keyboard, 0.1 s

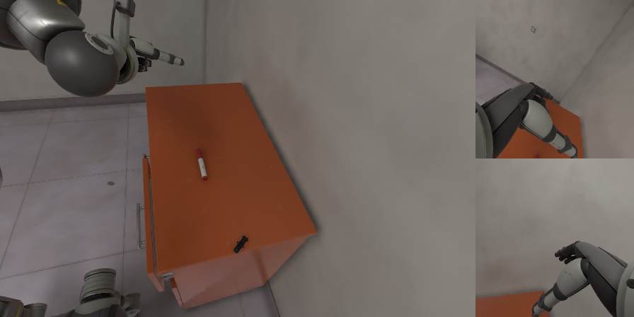R 77 416 -11, 16 35 92, 91 -41 0, 81, tips 13 -10 103, 18 89 104, 3 90 105, -11 90 102, -24 88 86. L -120 227 446, 65 39 65, 74 -10 -67, 61, tips 13 11 103, 13 -89 104, 5 -36 64, -9 -33 58, -18 -32 52. Camera 647, 9 76 64, 99 -12 0

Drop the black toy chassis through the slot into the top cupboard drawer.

L> a2 f7 w2 k2 q1 l1 x8 thumb 0 -4 0 index 0 4 0
